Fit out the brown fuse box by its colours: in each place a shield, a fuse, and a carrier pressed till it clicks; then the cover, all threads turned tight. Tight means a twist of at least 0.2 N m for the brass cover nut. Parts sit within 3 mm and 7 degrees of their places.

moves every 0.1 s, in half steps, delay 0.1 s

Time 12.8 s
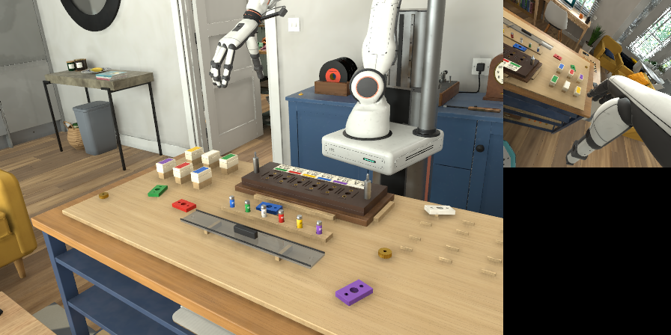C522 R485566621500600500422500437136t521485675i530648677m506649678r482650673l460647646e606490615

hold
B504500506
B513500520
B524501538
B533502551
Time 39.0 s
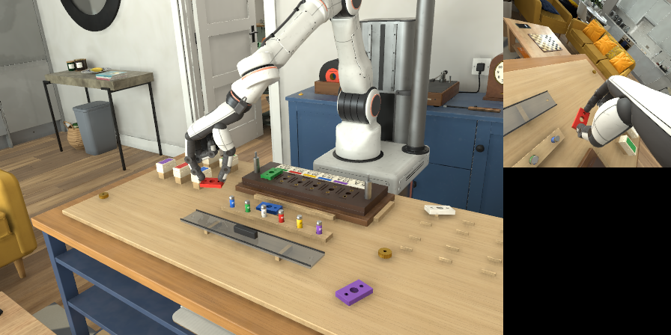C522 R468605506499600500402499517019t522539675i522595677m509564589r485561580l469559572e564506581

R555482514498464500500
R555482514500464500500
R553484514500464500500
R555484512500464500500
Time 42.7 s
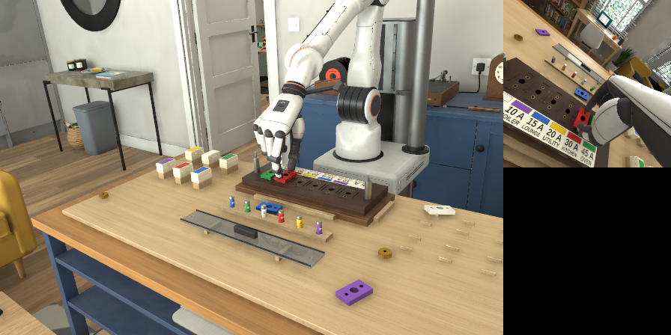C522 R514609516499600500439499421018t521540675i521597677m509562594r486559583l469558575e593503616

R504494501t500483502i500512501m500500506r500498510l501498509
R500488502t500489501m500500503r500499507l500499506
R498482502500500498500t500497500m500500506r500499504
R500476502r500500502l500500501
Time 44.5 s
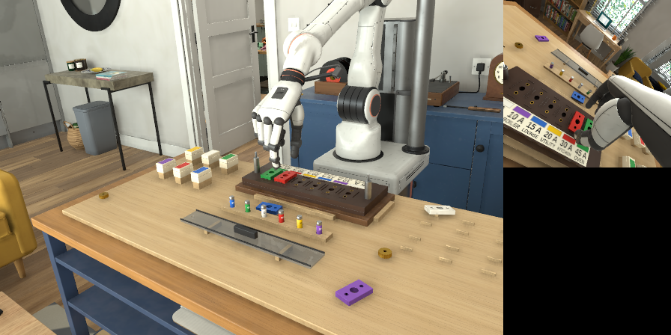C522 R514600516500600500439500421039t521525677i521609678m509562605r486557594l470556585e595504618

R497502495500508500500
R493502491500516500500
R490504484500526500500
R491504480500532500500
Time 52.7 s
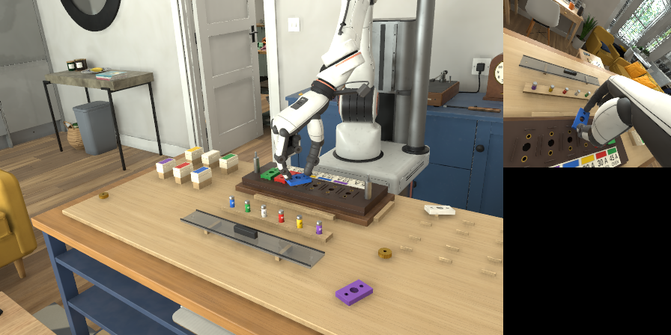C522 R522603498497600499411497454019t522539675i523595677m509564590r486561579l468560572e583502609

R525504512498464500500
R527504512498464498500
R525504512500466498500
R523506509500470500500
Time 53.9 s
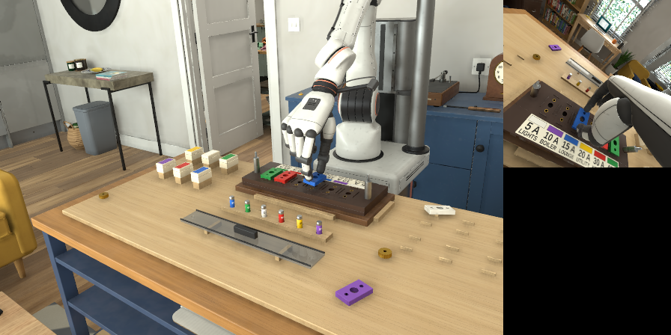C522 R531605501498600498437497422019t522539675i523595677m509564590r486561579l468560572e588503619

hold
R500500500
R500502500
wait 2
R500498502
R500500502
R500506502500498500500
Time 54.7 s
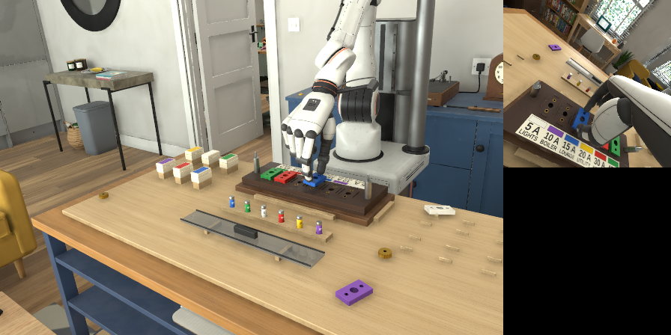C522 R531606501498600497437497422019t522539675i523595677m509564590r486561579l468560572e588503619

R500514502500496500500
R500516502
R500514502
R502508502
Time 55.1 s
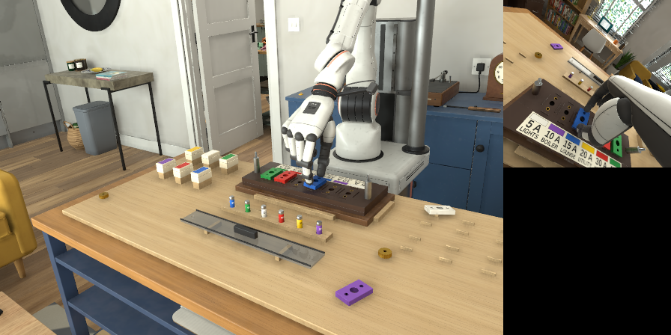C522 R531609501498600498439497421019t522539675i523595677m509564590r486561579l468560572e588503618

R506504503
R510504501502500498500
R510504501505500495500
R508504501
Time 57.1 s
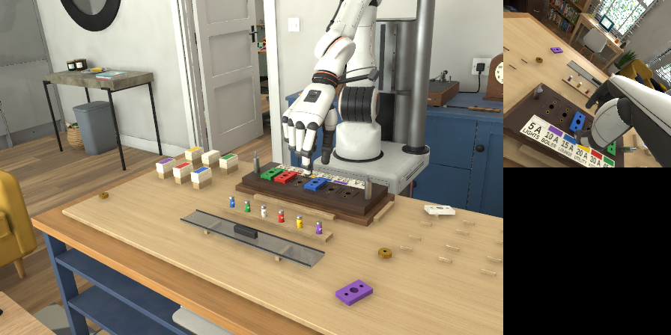C522 R533601501500600499439500421040t521524677i521609678m509562605r486557594l470555585e589504620

R500500498t500498500i500502500
R500500484t500497500i500504500
R499502464500504500500t500497500i500503500
R499504435502508500500
R501504411500510500500
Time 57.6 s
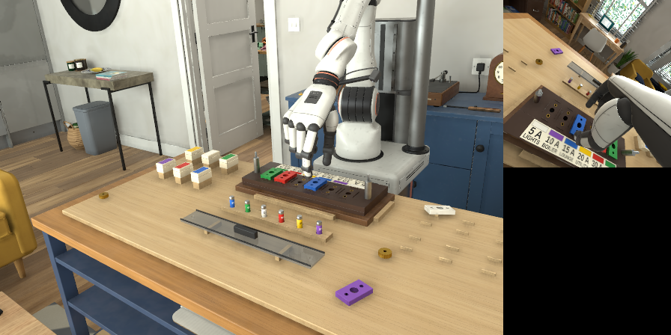C522 R533601496500600500437500422044t521522677i521612678m508562606r486557594l470555584e585502613

R501504397500512500500
R501504393498514502500
R501506393498514502500
R503504393498512502500
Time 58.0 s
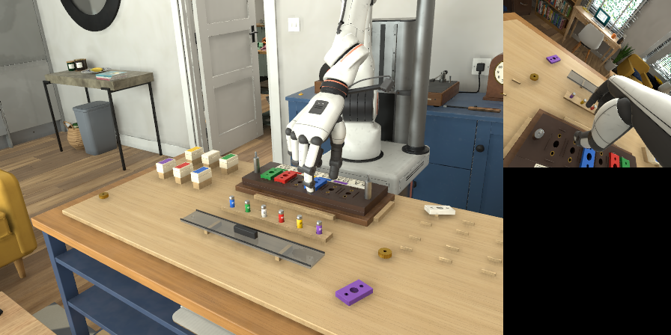C522 R533602473500600501430501429044t521521677i521612678m508562606r486557594l470555584e577502590

R501504393498512502500
R501504391496512501500
R501504393496514499500
R501502393498514500500
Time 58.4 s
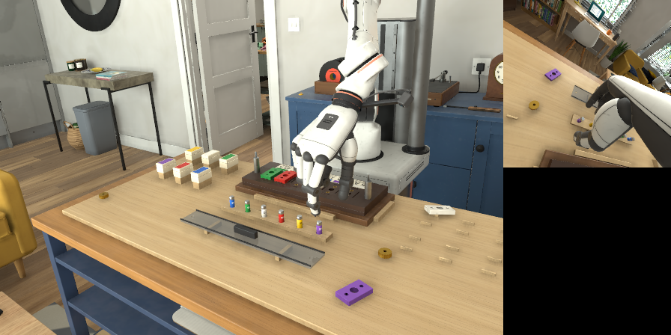C522 R534604449500600501423501436044t521521677i521612678m508562606r486557594l470555584e574509568

R501506393498512502500
R501510393496512501500
R501514397496512501500
R500516401498512502500
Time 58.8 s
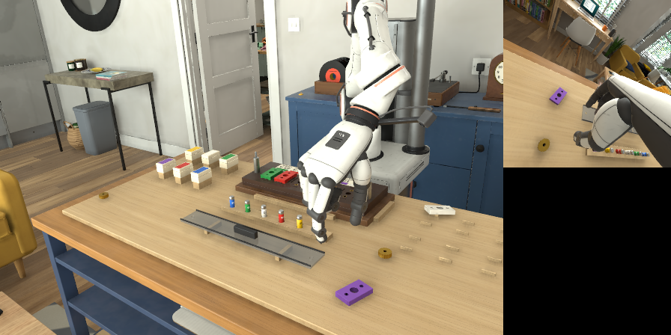C522 R534606425501600501417501444044t521521677i521612678m508562606r486557594l470555584e572522545

R500520413498510502500
R501526421496510501500
R500528445
R498532473
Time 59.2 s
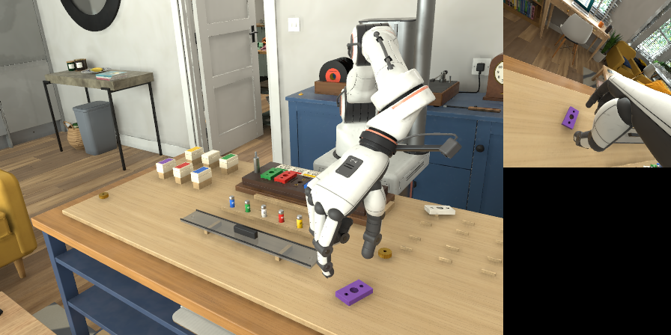C522 R534612406500600501413501451044t521521677i521612678m508562606r486557594l470555584e572541529

R497520493
R498506500498502500500
R500498502
hold
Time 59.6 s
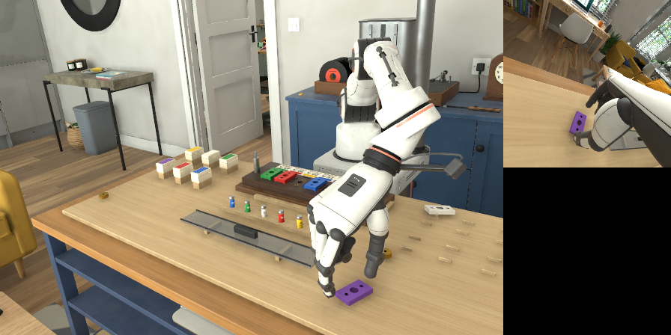C522 R534616404500600501412500452044t521521677i521612678m508562606r486557594l470555584e572543527

hold
hold
hold
R499496504
hold
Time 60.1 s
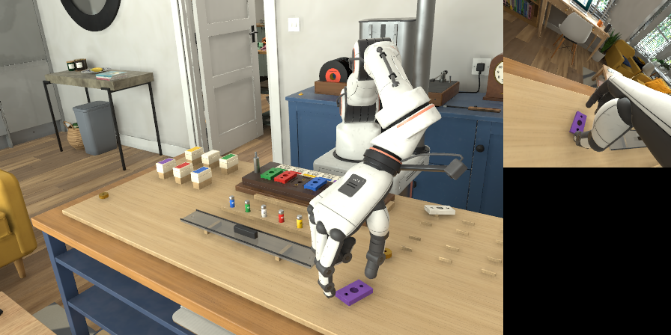C522 R534616404500600500412500452044t521521677i521612678m508562606r486557594l470555584e572543527

R499496504
hold
hold
R501498504500494500500
R505502507500490500500
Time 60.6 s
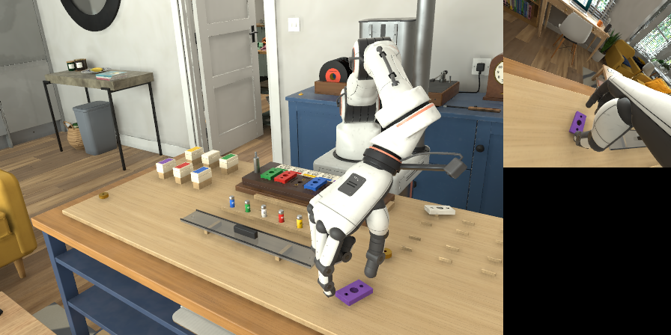C522 R534616404500600500413500450044t521521677i521612678m508562606r486557594l470555584e572542528

R507508507498490500500
R507512507498490500500
R503516507
R499516504
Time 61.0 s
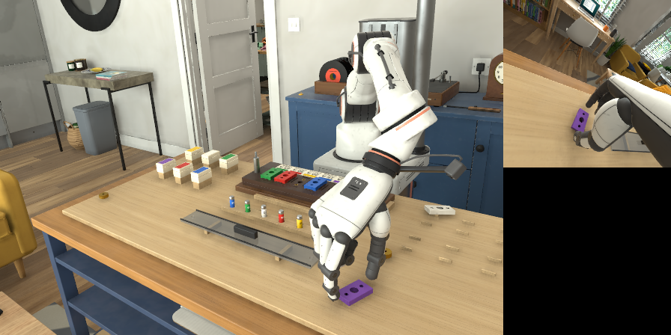C522 R535619405500600500417500445044t521521677i521612678m508562606r486557594l470555584e572539530

R500510502
R500502502
hold
Rt500505500i500497500
Rt500510500i500492500
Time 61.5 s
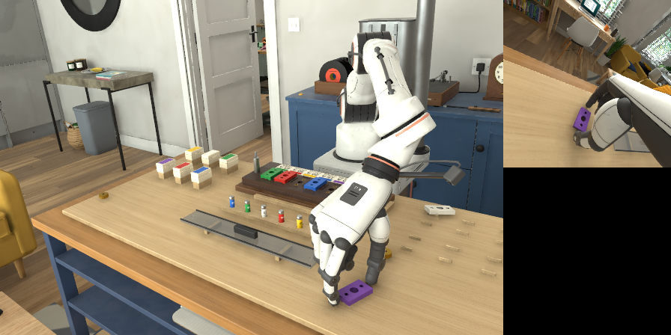C522 R535620405500600500417500445043t521522677i521611678m508562606r486557594l470555584e572539530

Rt500513500i500488500
Rt500512500i500488500
Rt500499500i500499500
Rt501508498i501491498m500500498r500500498l500500498
Rt502518496i502481496m500499495r500500496l501500496
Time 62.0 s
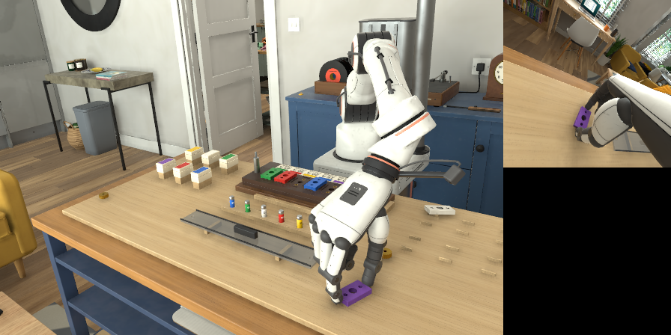C522 R535620405500600500417500445033t521529677i521605679m509562605r486557594l470555584e572539530

Rt502525494i502476494r500500496
Rm500500495r500500496l501501496
Rt502523495m500500495r500500496l501501496
Rt501514497i502486497m500500496r500501496
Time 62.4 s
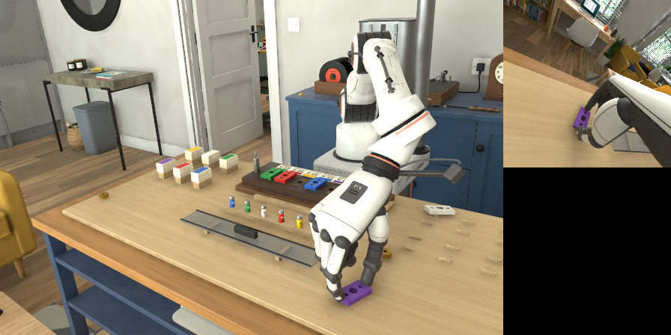C522 R535619405500600499417500445018t521539675i522595676m509561599r486557588l470556579e572539530

Rt501515497m500500496r500501496l500501497
Rt501516496i502485496m500500496r500501496l500501497
Rt501517496i502484496m500501496l500501497
R499506504t502518495i503483495r499501497l500501498
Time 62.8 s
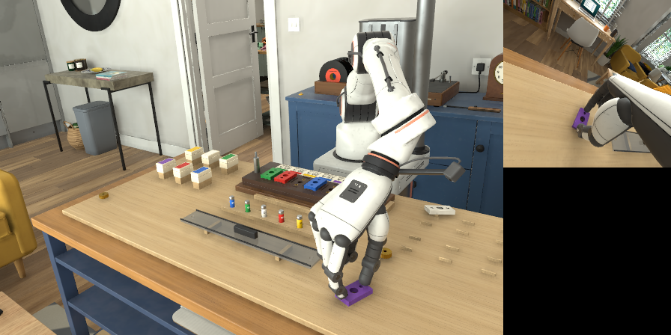C522 R535619405500600499417500445018t521539675i522595677m509561593r486558583l470557575e572539530

R499504504m500502498r499502498l500501498
R499502504
Ri502482495m500501498r500502498l500501499
R502500502
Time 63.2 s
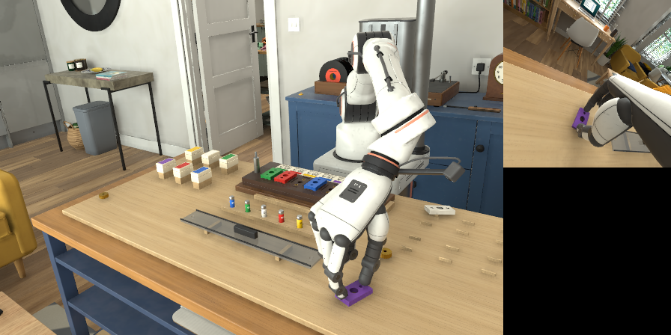C522 R535619405500600500417500445019t522539675i523595677m509564589r486560580l469559572e572539530

R502498502
hold
R499492504
R499478506
R500464512
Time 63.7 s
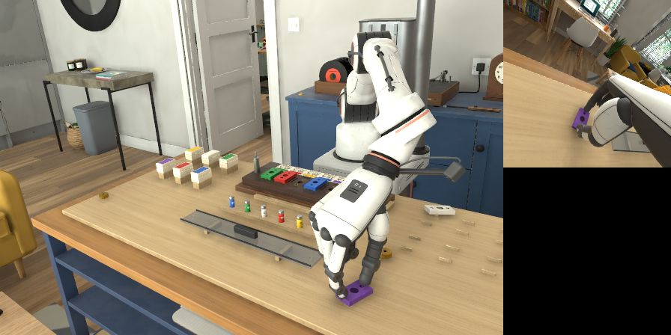C522 R535618405500600500417500445019t522539675i523595677m509564589r486560580l469559572e572539530

R501452538500496500500
R502450569500492500500
R503456591500490500500
R505468604500490500500
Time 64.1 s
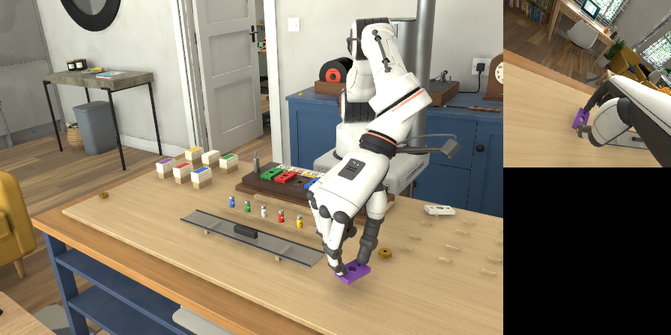C522 R536609415500600499419499442019t522539675i523595677m509564589r486560580l469559572e573524543

R507476608500488500500
R507478608500488500500
R505480608502490500500
R505482610502490500500
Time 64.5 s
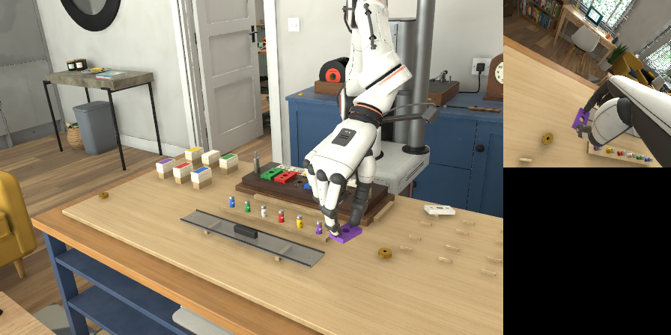C522 R537604438499600498424498435019t522539675i523595677m509564589r486560580l469559572e575509566

R505484610502488500500
R507486610502488500500
R505488610502490500500
R504490612502490500500
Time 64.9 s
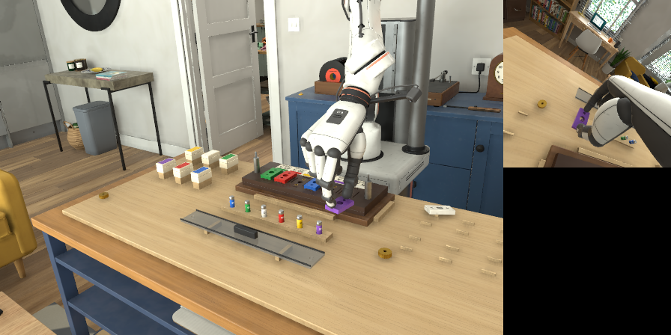C522 R539601464498600497431496428019t522539675i523595677m509564589r486560580l469559572e578502590

R505490610502488500500
R505492608502488500500
R504504600504490499500
R504516583504492499500
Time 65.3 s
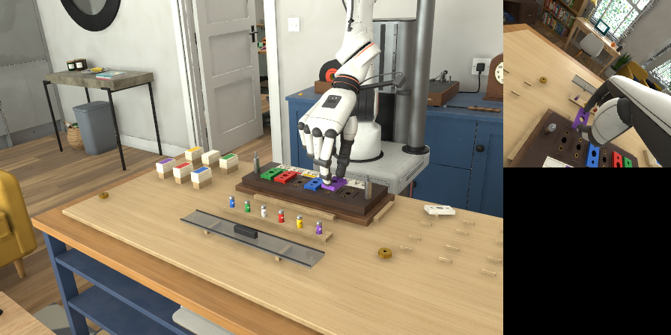C522 R540600485497600496437495423019t522539675i523595677m509564589r486560580l469559572e584502613

R503526549502494500500
R499530520
R499522504
R500506500502500498500
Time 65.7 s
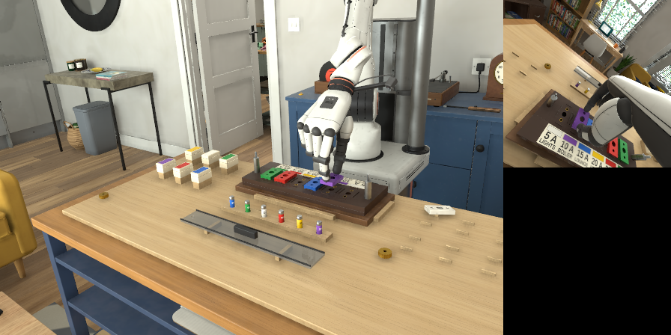C522 R540606494497600497439496421019t522539675i523595677m509564589r486560580l469559572e585503618

R500498500502500498500
hold
hold
hold
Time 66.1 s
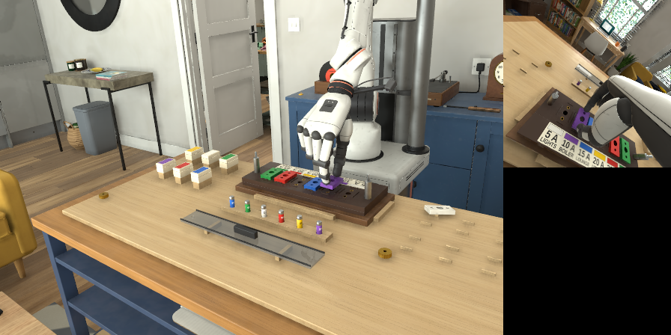C522 R541606494498600498439497421019t522539675i523595677m509564589r486560580l469559572e585503617

hold
R498500500
R498500498
hold
hold
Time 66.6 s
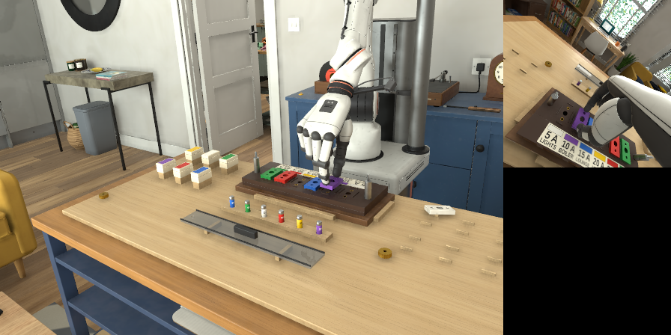C522 R540606494498600498439497421019t522539675i523595677m509564589r486560580l469559572e585503616

hold
R497506504
R497514504500502500500
R498518502
R500514502
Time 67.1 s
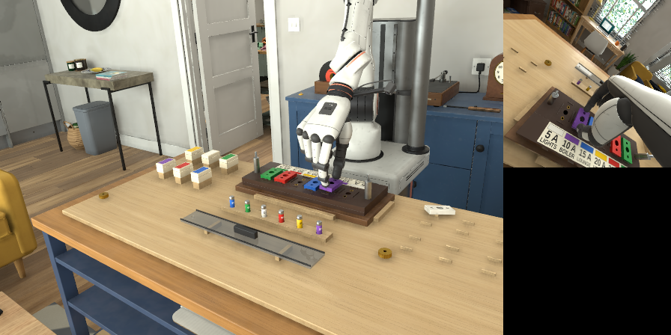C522 R540608494498600498439497421019t522539675i523595677m509564589r486560580l469559572e585502615

R504508503
R506504503
R508504501502500498500
R510504501505500497500
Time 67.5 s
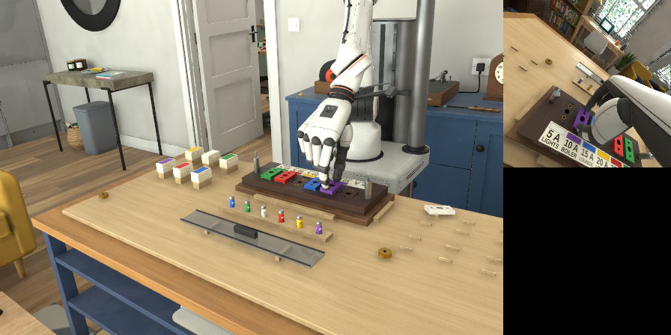C522 R541609494498600498438497421019t521540675i522596677m509564589r486560580l469559572e585502615

R508504501505500497500
hold
hold
R502502502t503516496i502481495r499501499
R500500500t502509498i501488497m500499503r500500502l501499502
